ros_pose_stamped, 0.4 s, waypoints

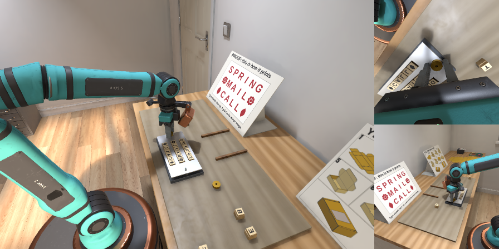R 399 197 876, 0 0 -100, 30 95 0, 33. Camera 424 -503 1419, 6 81 -58, 100 -9 -2
pose: {position: {x: 0.3992, y: 0.1965, z: 0.8760}, orientation: {x: -0.151, y: -0.989, z: 0.001, w: 0.002}}
gripper: {position: 0.0333}

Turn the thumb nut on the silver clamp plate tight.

pose: {position: {x: 0.3990, y: 0.1969, z: 0.8760}, orientation: {x: 0.313, y: -0.950, z: -0.001, w: 0.002}}
